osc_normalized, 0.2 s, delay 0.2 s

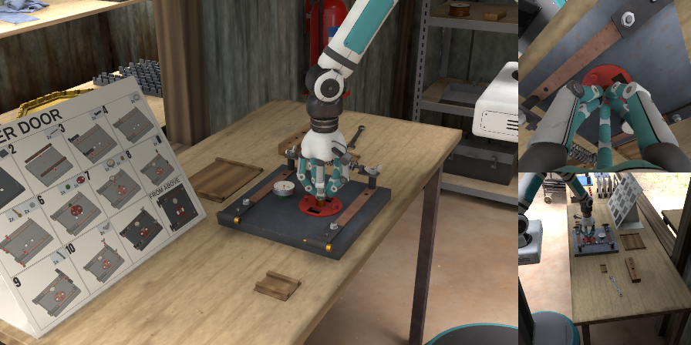R 444 334 69, 0 0 -100, 100 -2 0, 19, tips 0 -18 146, 16 -6 146, 10 14 145, -10 15 146, -15 -5 145. Base. Camera -64 1421 704, 47 -76 -44, -86 -52 -3

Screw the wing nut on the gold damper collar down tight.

[-0.003, 0.006, -0.003, 0.001, -0.002, -0.227, 0.71, 0.000, 0.000, 0.000, 0.000, 0.000, 0.000, 0.000, 0.000, 0.000, 0.007, -0.007, -0.008, 0.000, 0.000, 0.000, 0.000, 0.000, 0.000]
